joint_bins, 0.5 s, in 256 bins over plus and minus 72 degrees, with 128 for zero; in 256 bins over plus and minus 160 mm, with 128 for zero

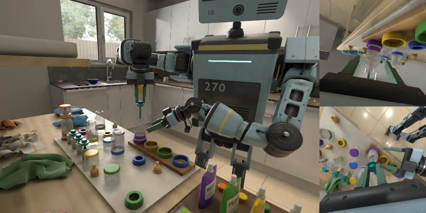R joints 117 73 -94 133 98 -93 23, 332 -311 221, 1 0 -100, -60 80 -1, 19. L joints 59 -2 -83 104 18 -52 30, 313 -257 104, 29 -81 -51, 95 33 1, 72. Torso joints 489. Base. Camera 907 128 380, -83 -49 -25, -51 86 3

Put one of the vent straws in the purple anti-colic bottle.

119 128 117 129 113 141 128 33 128 128 128 128 128 128 128 167 128 128 128 128
